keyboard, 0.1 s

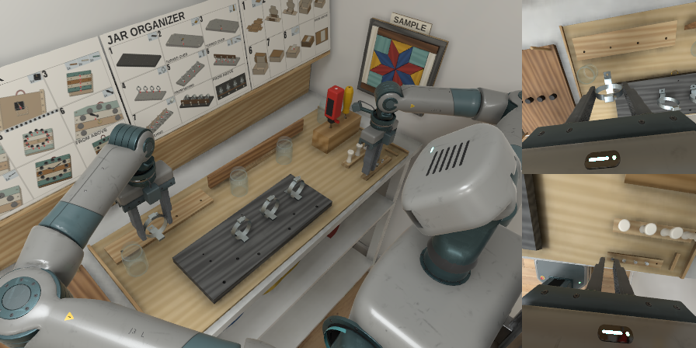R 344 829 917, -2 100 -2, 73 3 69, 20. L -259 734 603, -1 100 1, 72 0 70, 63. Base. Camera 887, 0 68 73, 100 0 0

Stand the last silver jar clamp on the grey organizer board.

L> d22 f7 s4 x10
